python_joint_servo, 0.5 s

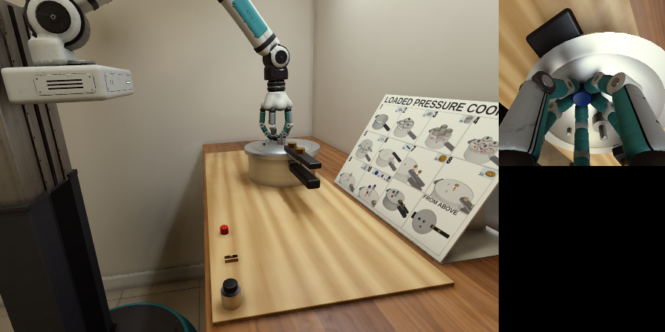R joints -10 50 91 0 39 95, 631 106 135, 0 0 -100, 9 -100 0, 21, tips 0 -19 146, 18 -6 146, 11 15 146, -11 15 146, -17 -6 146. Torso joints 862. Base. Camera 375 -828 328, 16 94 -30, 98 -18 -4
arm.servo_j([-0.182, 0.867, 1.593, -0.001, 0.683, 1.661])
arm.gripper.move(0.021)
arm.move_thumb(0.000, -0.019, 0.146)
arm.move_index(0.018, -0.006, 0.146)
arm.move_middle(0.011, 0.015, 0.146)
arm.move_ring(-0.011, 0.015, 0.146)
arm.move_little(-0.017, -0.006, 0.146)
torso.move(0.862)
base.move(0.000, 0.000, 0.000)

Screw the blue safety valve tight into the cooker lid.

arm.servo_j([-0.181, 0.863, 1.596, 0.005, 0.680, 2.714])
arm.gripper.move(0.006)
arm.move_thumb(0.000, -0.012, 0.142)
arm.move_index(0.009, -0.002, 0.141)
arm.move_middle(0.005, 0.007, 0.141)
arm.move_ring(-0.006, 0.007, 0.140)
arm.move_little(-0.007, -0.003, 0.141)
